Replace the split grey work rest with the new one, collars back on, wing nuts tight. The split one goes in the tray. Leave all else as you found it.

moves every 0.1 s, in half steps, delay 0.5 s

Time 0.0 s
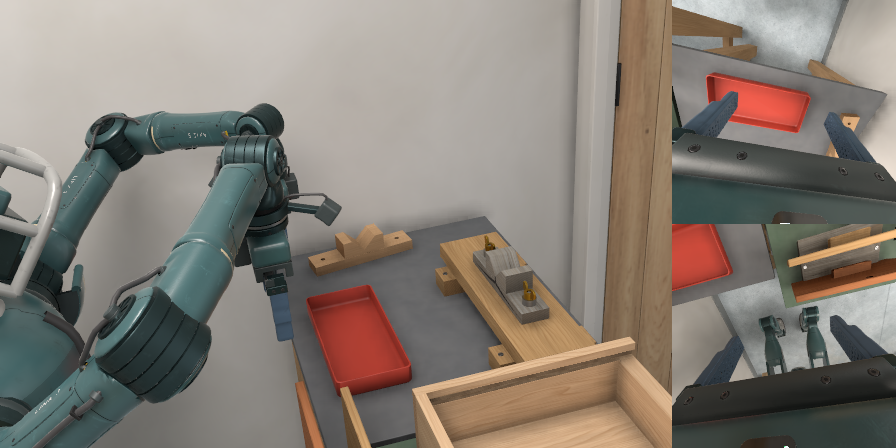C528 R464648475500600500522500402110e446605402 L457667554501600500479500598110e389625583

hold
R500496500 L500496500
R500486500e500486500 L500486500e500486500
R500470500e500470500 L500470500e500470500
R500458500e500458500 L500458500e500458500
R500448500e499454502 L500448500e501454498
R500448500e499454502 L500448500e501454498
R500450500e499456502 L500452500e500454500
R500456500e500458500 L500456500e500456500
R500458500e500456500 L500458500e500458500
R500460500e500456500 L500460500e500458500
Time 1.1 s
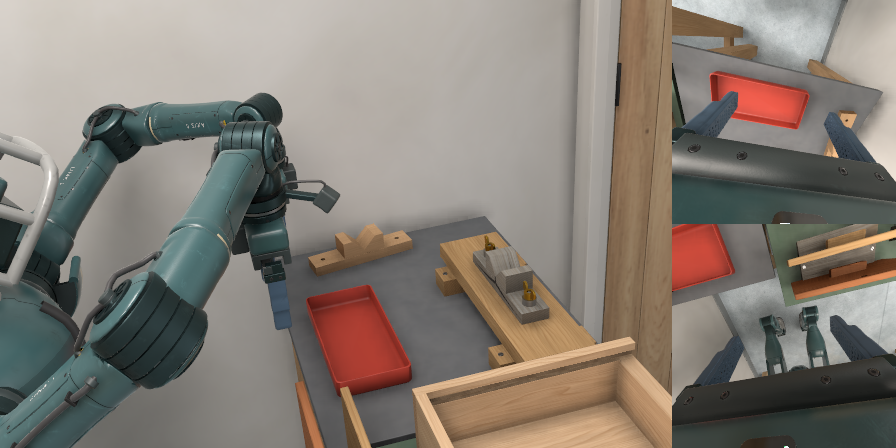C528 R464641475500600500522500402110e446598402 L457660554501600500479500598110e389617583

R500458500e500456500 L500458500e500458500
R500458500e500458500 L500456500e500456500
R500460500e500458500 L500458500e500458500
R500460500e500460500 L500462500e500458500
R500462500e501460498 L500464500e500460500
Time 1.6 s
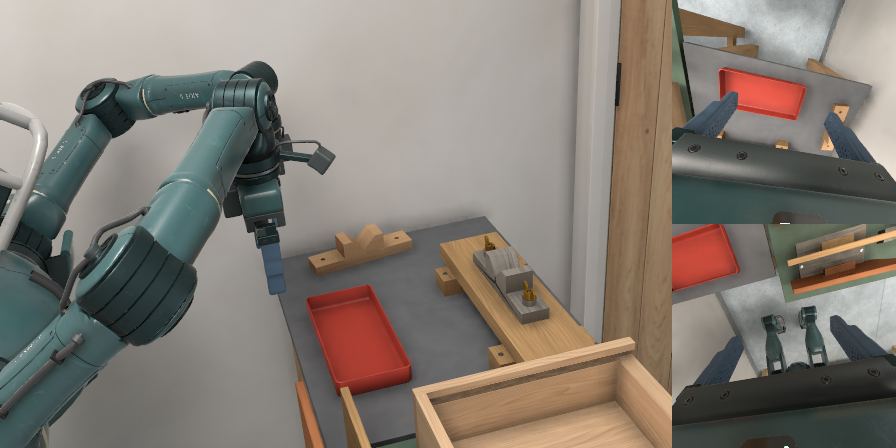C528 R464629474500600500522500402110e446586402 L457648554501600500479500598110e389605583

R500472500e503462497 L500472500e500464503
R500488500 L500486500e500478503
hold
hold
L500498500
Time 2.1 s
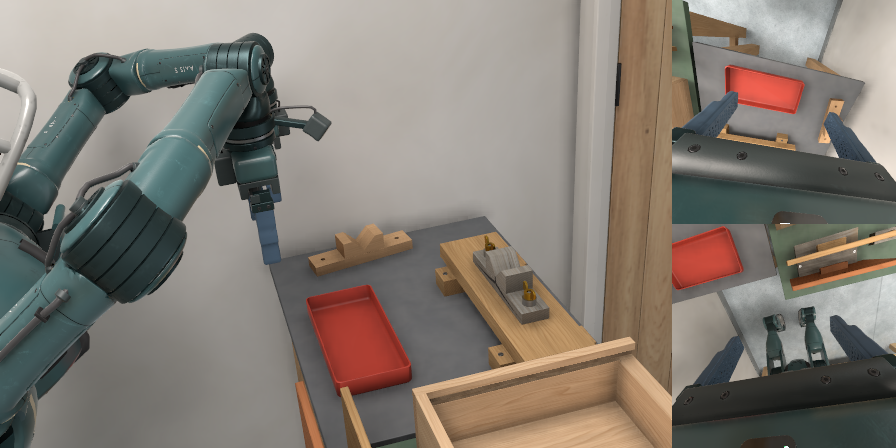C528 R464618475500600500522500402110e446575402 L457637554501600500478500598110e389594583

R500496500
hold
B500501497
B500504490
B499508481
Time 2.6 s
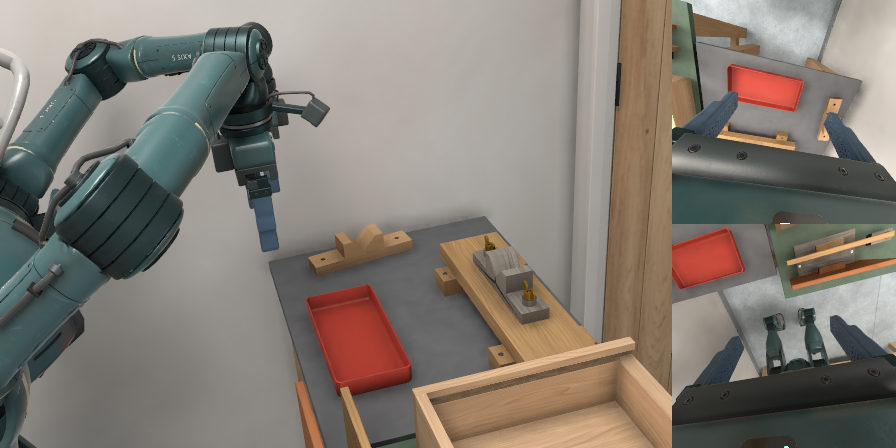C528 R464616475500600500522500402110e446572402 L457635554501600500479500598110e389591583

B498511471
B498514463
B499517455
B499521448
B498523441
